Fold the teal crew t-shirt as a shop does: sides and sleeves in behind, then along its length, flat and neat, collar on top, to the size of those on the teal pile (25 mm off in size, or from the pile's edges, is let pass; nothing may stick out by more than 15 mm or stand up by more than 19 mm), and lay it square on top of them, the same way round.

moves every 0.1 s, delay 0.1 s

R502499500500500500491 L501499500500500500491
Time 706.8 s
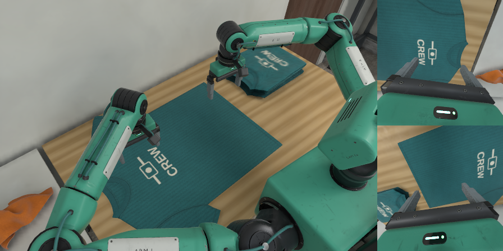C550 R536676441500600501416500446110e623635466 L466688383501600500416501446110e441647295

R502499500500501500500 L501499499500501500500
R502500500500502500487 L502499499500502500491
R505502500500506500500 L501501497500506500500
R509504501500511500492 L500502494500511500492
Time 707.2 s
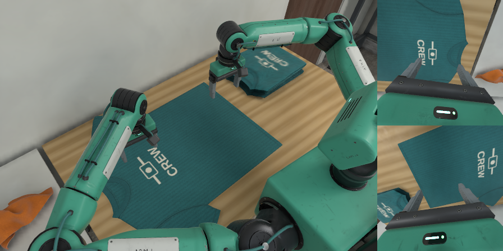C550 R536677441500600501415501448093e623635466 L466688383501600500414501448093e441647295

R513507502500515501500 L500505490500514500500
R518510503500516501492 L499508486500516501492
R525515505500517500500 L498511482500517501500
R529520506500518500492 L497514478500518500492
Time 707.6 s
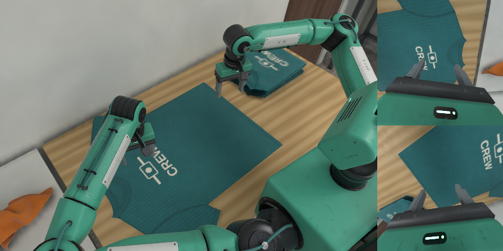C550 R542681442500600501405500468077e629636468 L465691378500600500405500468077e441650290

R532524507500517500500 L496518476500518500500
R533526507500517500492e532512505 L496521475500517500493
R534528507500517500500e533511503 L497523476500517500500
R533529506499517500492 L497525477500517500492
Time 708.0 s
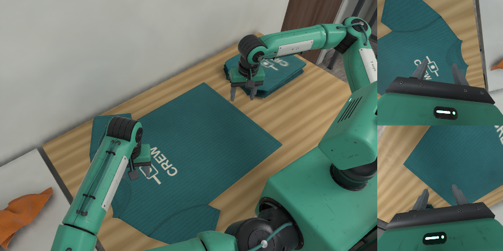C550 R556692445500600501400500495061e643641470 L463700368500600501400501495062e442656279

R532531506499518500500 L497527479499517500500
R530533506500518499493 L497528481499517500492
R528535506500517499500 L497529484500517501500
R525536506500517500500 L498530485500517501500
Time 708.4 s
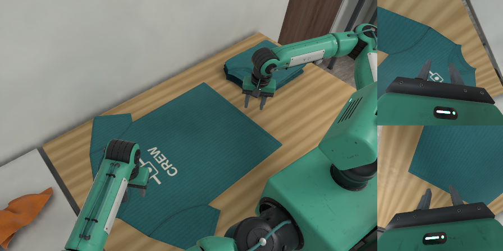C550 R569706447500600500402500522046e657647471 L461713359501600500402501521046e445662268

R523538505500517500500 L499532487500517500500
R521539504500517500500e516516498 L499532490500517500500
R516539503500517500500 L499531492500518500500
R512538502501517500500 L499529494500518500500
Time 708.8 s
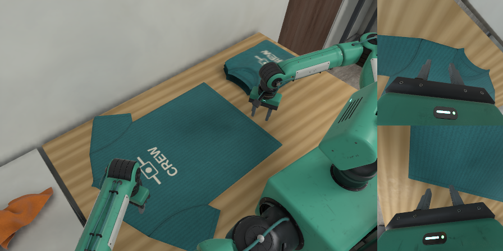C550 R578723449500600500411500546046e667656470 L460727354500600500411500546046e448666262

R509534501500517500500 L499526496500517501500
R506528501500517500500 L500522497500517501500
R504521500500517500500 L501517498500516500500
R502515500500515500500 L501511499500515500500
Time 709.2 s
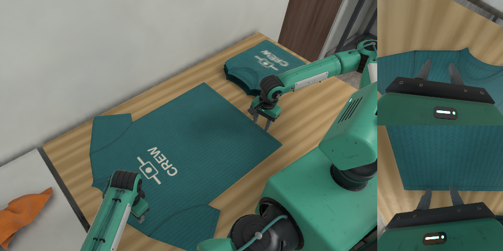C550 R581737450500600500426501568046e669663470 L460738353500600500427500568046e448667262

R501508500501511501500 L501506500501511500500
R501503499501507501500 L501502500500506500500
R501501499500503500500 L501500499500503500500
hold
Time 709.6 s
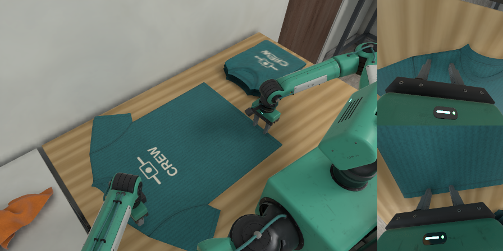C550 R581741450500600500437500578046e669665470 L460741353500600500437500578046e448668262

R501499500500500500500
R501499500
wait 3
R501499499 L502498499
hold
hold
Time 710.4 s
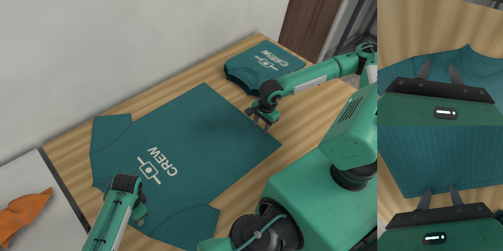C550 R581741450500600500437500578046e669666470 L460741353500600500437500578046e448668262

hold
R501501499 L501500500
R501503499 L501503500
R501505500 L501505500
R501506500 L501505500
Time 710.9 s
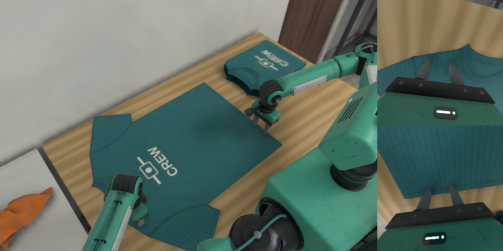C550 R581742450500600500437500578046e669666470 L460741353500600500437500578046e448668262

R501505499 L501504499
R501503499 L501503499
R501502499 L500502499
L500502500
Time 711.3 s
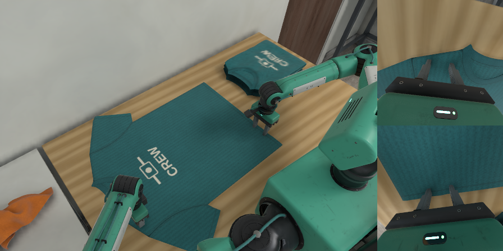C550 R581744450500600500437500578046e669667470 L460744353500600500437500578046e448668262

L501502500
L501502500
R501502499
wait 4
R501502499500500500490 L501502500500500500492
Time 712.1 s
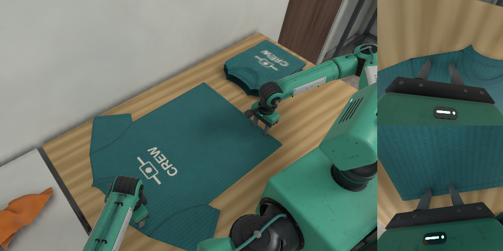C550 R581744450500600500437500578046e669667470 L460744353500600500437500578046e448668263

R501502499500500500490
L501501499
R501502500499500500504
R501502500499500500497 L501502499500500500495
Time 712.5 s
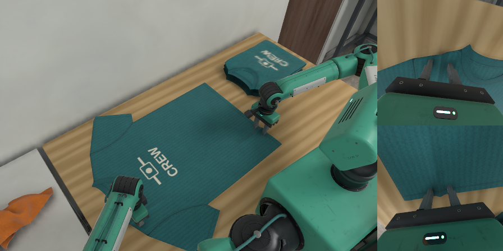C550 R581744450500600500437500578040e669667470 L460744353500600501437500578038e448668263

R501502500500500500500
hold
hold
R501502499500500500493 L501502499499500500494
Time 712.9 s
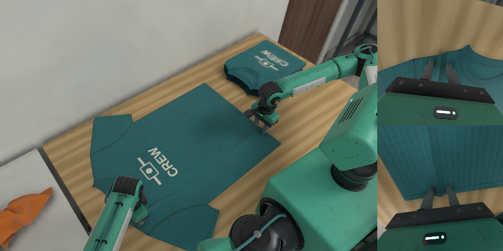C550 R581744450500600500437500578034e669667470 L460744353500600501437499578034e448668262

hold
R502502499500500500495 L501501499500500500494
hold
R501502500500500500493 L501502499500500500494
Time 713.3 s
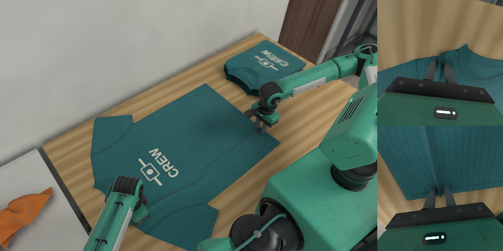C550 R581744450500600500437500578023e669667470 L460744353500600500437500578023e448668263

hold
R501502500500500500494 L501502499499500500493
hold
R501502499500500500494 L501502500500500500494
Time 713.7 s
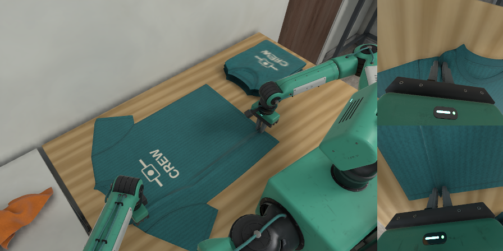C550 R581744450500600500437500578012e669667470 L460744353500600500437500578011e448668263

R501502499500500500494 L501502500500500500494
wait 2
L501501499
R501502500500500500490 L501502499500500500490
hold
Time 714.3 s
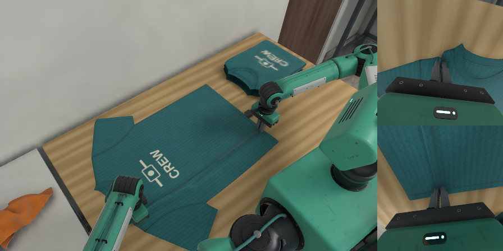C550 R581744450500600500437500578004e669667470 L460744353500600500438500578004e448668263

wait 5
L500501499
R501501500 L500500500
R501499500 L500499500
R500496501 L500496501
R499492503 L499491502
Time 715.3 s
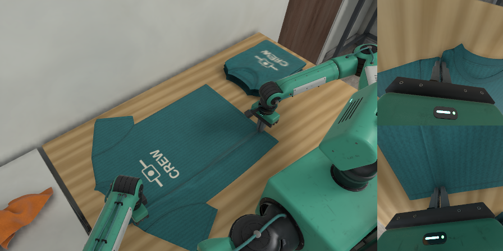C550 R581743450500600500437500578004e669667470 L460744353500600500438500578004e448668263

R498487504 L497487503
R496483505 L496483505
R494481507 L494480507
R493479510 L492478510
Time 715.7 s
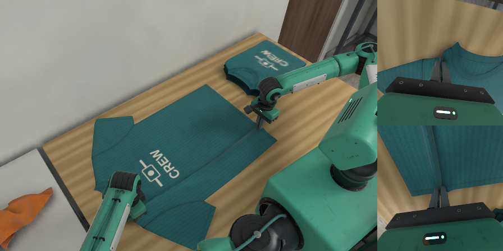C550 R580738452500600501437499578004e669665470 L458739354500600500438500578004e448668263

R492476512 L491476511
R491475513 L490475512
R490474514 L490474513
R489475514e490486501 L489474514
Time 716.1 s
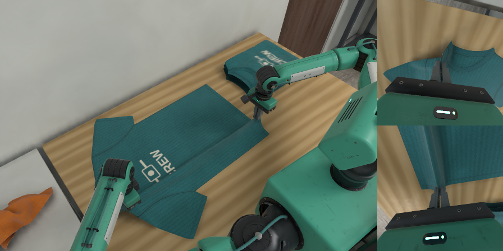C550 R576728457500600500437500578004e667661471 L454729359500600500438500578004e446666267

R489475515 L488475514
R488476516 L488476515
R488476516 L488476515e494492519
R488476516 L488476516e494491520
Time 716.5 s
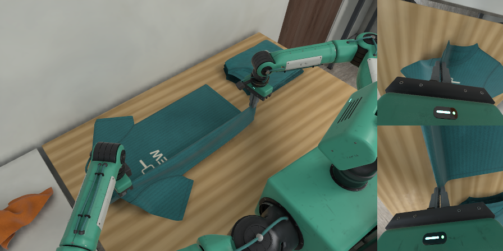C550 R572719463500600500437500578004e663655471 L449720365500600500438500578004e444664273

R488477516500500500500 L488476516e495490519
R488478516 L487476516
R487477516 L487476516
R487477517 L487478516
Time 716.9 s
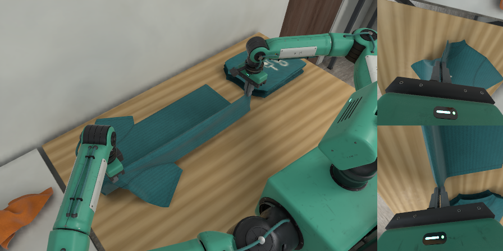C550 R565708471500600500437500578004e657651471 L443708373500600500438500578004e442660280

R487479517 L487478517
R487479517 L487478517
R487479517 L487479518
R486479518 L486480518
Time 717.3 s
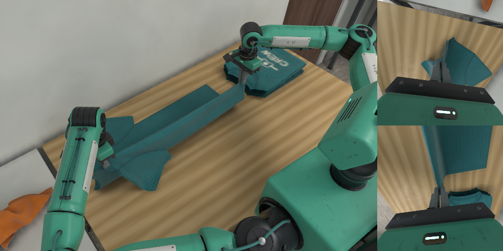C550 R559699479500600500437500578004e651648471 L437699381500600500438500578004e440657288

R486480519 L486480518
R486482518 L486481518
R486484517 L486482518
R488485517e480492498 L487485516e501489522
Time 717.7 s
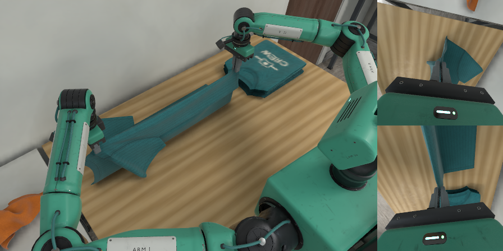C550 R553691486500600500438500578004e643645471 L431692388500600500438500578004e439654298

R489487515 L489487514
R491490512 L492489512
R493493509 L493492509
R496495506 L495494506
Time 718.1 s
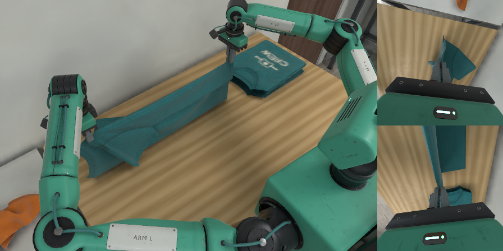C550 R547685494500600500438500578004e635642470 L424685396500600500438500578004e440650306

R498496504 L498496504
R500497502 L500497502
R500498501 L500498501
hold
